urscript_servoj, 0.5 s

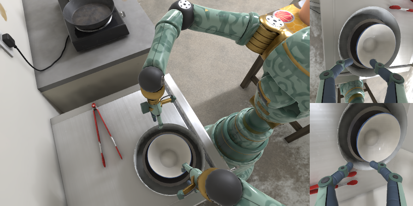R joints 108 39 -102 90 109 -70 -43, 461 -90 1013, 8 31 -95, -3 95 31, 24, tips 0 -18 96, 0 17 97. L joints 96 43 -84 98 -85 75 -33, 454 91 1014, 17 -33 -93, 2 -94 33, 24, tips 0 18 97, 0 -17 96. Torso joints 374. Camera 541 127 1570, -16 -45 -88, -91 42 -4
servoj([1.8932, 0.6798, -1.7864, 1.5794, 1.9012, -1.2169, -0.7418]) # right
rq_move(181) # right
set_thumb([0.000, -0.018, 0.096]) # right
set_index([0.000, 0.017, 0.097]) # right
servoj([1.6736, 0.7555, -1.4722, 1.7038, -1.4832, 1.3117, -0.5740]) # left
rq_move(181) # left
set_thumb([0.000, 0.018, 0.097]) # left
set_index([0.000, -0.017, 0.096]) # left
set_torso([0.374])

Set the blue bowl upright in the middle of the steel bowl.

servoj([1.8914, 0.6836, -1.7859, 1.5815, 1.8993, -1.2173, -0.7439]) # right
set_index([0.000, 0.018, 0.097]) # right
servoj([1.6713, 0.7533, -1.4734, 1.7037, -1.4855, 1.3097, -0.5721]) # left
set_index([0.000, -0.018, 0.096]) # left
